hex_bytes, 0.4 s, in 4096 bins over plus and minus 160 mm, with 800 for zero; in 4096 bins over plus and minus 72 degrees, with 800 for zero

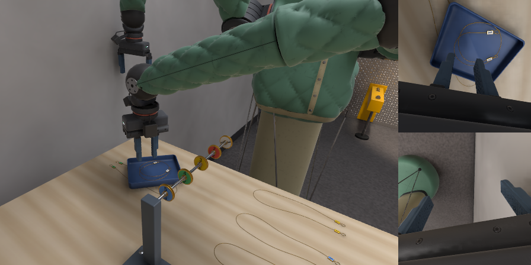R -235 288 1029, 0 100 0, -93 0 36, 110. L -118 401 610, 0 100 0, 88 0 47, 32. Camera 473, 3 47 88, 100 -7 0

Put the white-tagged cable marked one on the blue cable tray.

7FF80080080080080000067E80F4338058008E82E8
